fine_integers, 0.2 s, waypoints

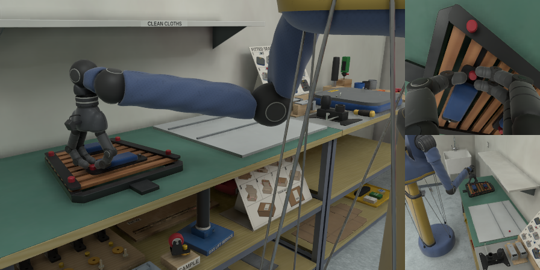R 698 -95 808, 0 0 -100, 99 -13 0, 14, tips 0 -22 159, 15 15 160, -15 14 160. Base. Camera 82 763 1199, 30 -91 -28, -95 -32 0
69790,-9532,80818,23649,20666,-34,1447,0,-2246,15858,1517,1463,15977,-1517,1440,15990,0,0,0

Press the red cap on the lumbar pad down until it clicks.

70421,-9643,82048,23655,20673,-45,1509,0,-2045,15858,1517,1662,15977,-1517,1689,15990,-7,5,1
